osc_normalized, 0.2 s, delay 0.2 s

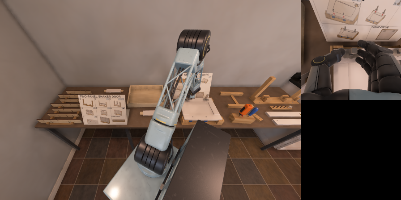R 123 -749 130, 21 -53 -82, -86 -49 10, 34, tips 0 -29 176, 30 27 178, 0 28 178, -30 27 178. Base. Head -56 47. Camera -15 136 934, 38 -56 -73, -83 -56 0

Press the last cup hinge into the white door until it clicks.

[-0.032, 0.077, 0.172, 0.000, 0.000, 0.000, 0.47, 0.000, -0.008, 0.001, 0.000, 0.013, 0.001, 0.000, 0.013, 0.000, 0.000, 0.014, 0.001, 0.000, 0.000, 0.000, 0.000, 0.000]
